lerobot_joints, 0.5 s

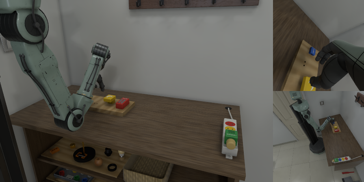R joints -42 11 131 36 -112 -63, 327 373 940, 27 16 -95, -53 85 -1, 54, tips 20 19 149, 31 93 150, 8 92 149, -14 48 79. Torso joints 596. Base. Camera 223 -778 1347, 26 90 -36, 96 -29 -3
{"j1.pos": -42.4, "j2.pos": 11.4, "j3.pos": 130.5, "j4.pos": 35.7, "j5.pos": -112.4, "j6.pos": -63.2, "grip.pos": 47, "thumb_x.pos": 19.6, "thumb_y.pos": 19.2, "thumb_z.pos": 148.5, "index_x.pos": 30.9, "index_y.pos": 92.6, "index_z.pos": 150.2, "middle_x.pos": 8.4, "middle_y.pos": 92.5, "middle_z.pos": 149.5, "ring_x.pos": -13.8, "ring_y.pos": 48.0, "ring_z.pos": 79.4, "t1.pos": 596.2, "forward.pos": 0.0, "left.pos": 0.0, "turn_left.pos": 0.0}

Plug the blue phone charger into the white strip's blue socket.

{"j1.pos": -55.1, "j2.pos": 16.9, "j3.pos": 119.8, "j4.pos": 38.0, "j5.pos": -110.6, "j6.pos": -66.9, "grip.pos": 48, "thumb_x.pos": 19.7, "thumb_y.pos": 19.0, "thumb_z.pos": 148.5, "index_x.pos": 30.6, "index_y.pos": 92.8, "index_z.pos": 150.2, "middle_x.pos": 8.5, "middle_y.pos": 93.1, "middle_z.pos": 149.5, "ring_x.pos": -13.8, "ring_y.pos": 48.3, "ring_z.pos": 78.7, "t1.pos": 596.2, "forward.pos": 0.0, "left.pos": 0.0, "turn_left.pos": 0.0}
